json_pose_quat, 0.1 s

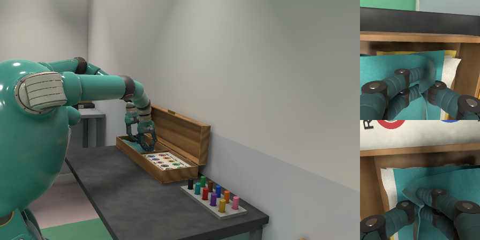R 560 133 47, 19 1 -98, -98 1 -19, 0, tips 0 -4 145, 12 3 146, -12 4 146. L 561 311 54, 19 0 -98, 98 -1 19, 0, tips 0 6 145, 12 -3 147, -12 -2 146. Base. Camera -85 -1286 508, 49 85 -19, 87 -48 6
{"right": {"position": [0.560, 0.133, 0.047], "rotation": [0.073, -0.701, 0.707, -0.063], "gripper": 0.000, "thumb": [0.000, -0.004, 0.145], "index": [0.012, 0.003, 0.146], "middle": [-0.012, 0.004, 0.146]}, "left": {"position": [0.561, 0.311, 0.054], "rotation": [0.070, 0.707, 0.701, 0.067], "gripper": 0.000, "thumb": [0.000, 0.006, 0.145], "index": [0.012, -0.003, 0.147], "middle": [-0.012, -0.002, 0.146]}, "base": [0.000, 0.000, 0.000]}

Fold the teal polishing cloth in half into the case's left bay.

{"right": {"position": [0.560, 0.133, 0.048], "rotation": [0.079, -0.700, 0.706, -0.071], "gripper": 0.022, "thumb": [0.000, -0.023, 0.145], "index": [0.012, 0.021, 0.147], "middle": [-0.012, 0.021, 0.146]}, "left": {"position": [0.562, 0.311, 0.055], "rotation": [0.077, 0.706, 0.700, 0.073], "gripper": 0.021, "thumb": [0.000, 0.022, 0.145], "index": [0.012, -0.021, 0.147], "middle": [-0.012, -0.021, 0.147]}}
